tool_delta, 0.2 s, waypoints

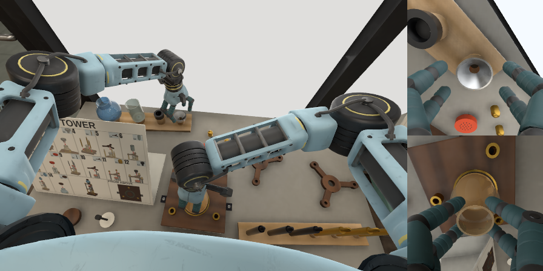R -25 529 128, -1 100 0, -27 0 -96, 22, tips 19 -19 130, 19 19 131, -19 21 131, -19 -20 131. L -99 572 462, 0 100 0, 72 0 69, 65, tips 19 40 131, 19 -40 131, -19 -40 131, -19 40 131. Base. Camera 651, 0 85 52, 100 0 0

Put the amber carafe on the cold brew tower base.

R500500505500500500485t499511496i500482493m500480493r500519492 L500500500500500500499t500500500i500500500m500500500r500500500 B500500500
